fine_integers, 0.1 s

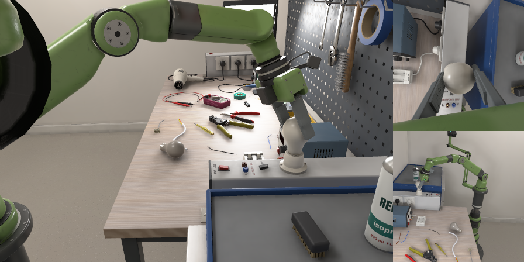R 560 -291 1018, 17 -39 -90, -42 -86 29, 56. Camera 18 -557 1305, 61 67 -43, 72 -69 -4
55951,-29067,101776,26983,-5598,3578,5588

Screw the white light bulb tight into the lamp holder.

55665,-28976,101678,27062,-5602,3438,6794
